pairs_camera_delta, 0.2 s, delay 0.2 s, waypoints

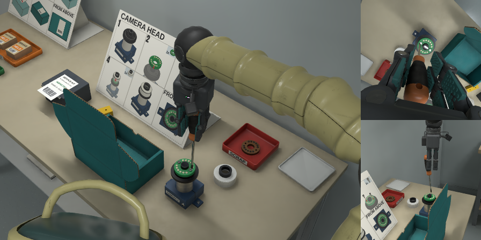R 28 17 1077, -1 71 70, -93 -27 26, 30. Camera 1832, 1 -72 -70

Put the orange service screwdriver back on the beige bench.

position x=+5 y=-2 z=-13 rotation rx=-0.4 ry=-10.3 rz=-10.3 grip=-8
